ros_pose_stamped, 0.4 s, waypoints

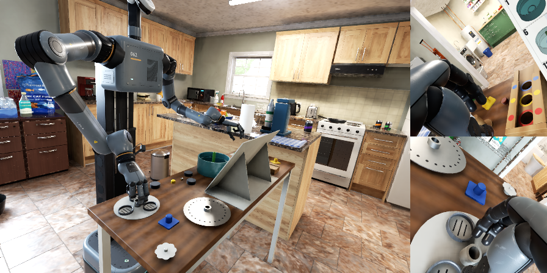R 421 -276 34, 1 0 -100, 97 -23 1, 41, tips 17 18 124, 26 75 125, 6 75 124, -13 40 66. L 475 457 156, 37 21 -91, -85 -32 -42, 29, tips 17 -24 124, 26 -70 125, 6 -69 124, -13 -40 66. Camera 955 -721 451, -51 83 -24, 84 54 9
right_pose: {position: {x: 0.4209, y: -0.2761, z: 0.0337}, orientation: {x: 0.785, y: 0.620, z: 0.002, w: 0.003}}
right_gripper: {position: 0.0406}
right_thumb: {thumb_x: 0.0167, thumb_y: 0.0179, thumb_z: 0.1236}
right_index: {index_x: 0.0261, index_y: 0.0752, index_z: 0.1246}
right_middle: {middle_x: 0.0056, middle_y: 0.0748, middle_z: 0.1245}
right_ring: {ring_x: -0.0131, ring_y: 0.0401, ring_z: 0.0665}
left_pose: {position: {x: 0.4747, y: 0.4574, z: 0.1564}, orientation: {x: -0.806, y: 0.551, z: -0.095, w: 0.196}}
left_gripper: {position: 0.0293}
left_thumb: {thumb_x: 0.0167, thumb_y: -0.0236, thumb_z: 0.1239}
left_index: {index_x: 0.0256, index_y: -0.0695, index_z: 0.1251}
left_middle: {middle_x: 0.0056, middle_y: -0.0693, middle_z: 0.1244}
left_ring: {ring_x: -0.0131, ring_y: -0.0398, ring_z: 0.0665}

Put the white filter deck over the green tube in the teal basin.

right_pose: {position: {x: 0.4205, y: -0.2755, z: 0.0644}, orientation: {x: 0.785, y: 0.620, z: -0.001, w: -0.001}}
right_gripper: {position: 0.0397}
right_thumb: {thumb_x: 0.0166, thumb_y: 0.0193, thumb_z: 0.1236}
right_index: {index_x: 0.0261, index_y: 0.0750, index_z: 0.1253}
right_middle: {middle_x: 0.0056, middle_y: 0.0749, middle_z: 0.1244}
right_ring: {ring_x: -0.0132, ring_y: 0.0401, ring_z: 0.0666}
left_pose: {position: {x: 0.4748, y: 0.4573, z: 0.1565}, orientation: {x: -0.806, y: 0.551, z: -0.095, w: 0.196}}
left_gripper: {position: 0.0297}
left_thumb: {thumb_x: 0.0168, thumb_y: -0.0234, thumb_z: 0.1239}
left_index: {index_x: 0.0261, index_y: -0.0695, index_z: 0.1251}
left_middle: {middle_x: 0.0056, middle_y: -0.0692, middle_z: 0.1244}
left_ring: {ring_x: -0.0133, ring_y: -0.0398, ring_z: 0.0666}
